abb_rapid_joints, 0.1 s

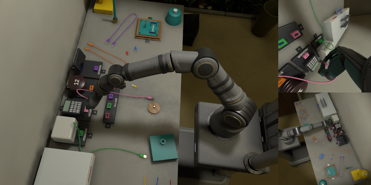R joints 31 45 40 77 -8 29 -99, 668 -7 134, 59 -34 -74, 23 94 -24, 1, tips 15 29 90, 16 47 91, 6 38 52. Torso joints 542. Base. Camera 438 381 1047, 2 -44 -90, -99 -12 4
MoveAbsJ [31.0,44.8,39.9,76.5,-7.6,29.0,-98.5], vmax, fine, tool0;
g_MoveTo 0.5;
Set_thumb [15.4,29.2,89.9];
Set_index [15.5,47.1,90.8];
Set_middle [5.7,37.6,52.3];
Set_torso [542.1];
Set_base [0.0,0.0,0.0];

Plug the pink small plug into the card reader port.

MoveAbsJ [30.9,61.8,46.6,61.8,-10.2,37.9,-117.9], vmax, fine, tool0;
g_MoveTo 0.0;
Set_thumb [17.3,46.1,80.0];
Set_index [18.5,32.1,80.9];
Set_middle [5.7,37.7,53.0];
Set_base [0.0,-0.2,0.0];
